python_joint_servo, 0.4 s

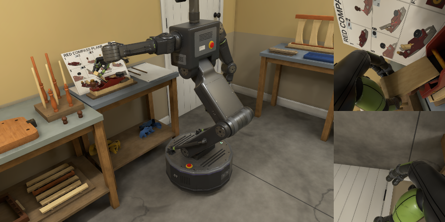R joints -11 25 -69 50 -69 -63 -11, 181 -362 435, 81 -59 4, 15 13 -98, 70, tips 15 5 124, 24 89 125, 6 90 126, -10 40 66, -22 39 60. L joints 99 79 -111 124 25 -86 45, 440 474 906, -1 71 -70, -99 -8 -8, 37, tips 15 -20 124, 24 -73 125, 6 -73 125, -10 -43 56, -22 -42 51. Torso joints 343. Base. Camera -1033 1173 1443, 67 -57 -48, -68 -73 -7
right.servo_j([-0.186, 0.443, -1.202, 0.866, -1.201, -1.105, -0.188])
right.gripper.move(0.070)
right.move_thumb(0.015, 0.005, 0.124)
right.move_index(0.024, 0.089, 0.125)
right.move_middle(0.006, 0.090, 0.126)
right.move_ring(-0.010, 0.040, 0.066)
right.move_little(-0.022, 0.039, 0.060)
left.servo_j([1.726, 1.372, -1.944, 2.160, 0.438, -1.493, 0.786])
left.gripper.move(0.037)
left.move_thumb(0.015, -0.020, 0.124)
left.move_index(0.024, -0.073, 0.125)
left.move_middle(0.006, -0.073, 0.125)
left.move_ring(-0.010, -0.043, 0.056)
left.move_little(-0.022, -0.042, 0.051)
torso.move(0.343)
base.move(0.000, 0.000, 0.000)

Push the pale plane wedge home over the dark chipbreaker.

right.servo_j([-0.187, 0.444, -1.201, 0.868, -1.200, -1.105, -0.190])
right.move_thumb(0.015, 0.004, 0.125)
right.move_index(0.024, 0.089, 0.126)
right.move_little(-0.021, 0.039, 0.060)
left.servo_j([1.716, 1.366, -1.947, 2.163, 0.436, -1.492, 0.789])
left.gripper.move(0.022)
left.move_thumb(0.017, -0.046, 0.117)
left.move_index(0.022, -0.060, 0.122)
left.move_middle(0.006, -0.061, 0.121)
left.move_little(-0.021, -0.041, 0.051)
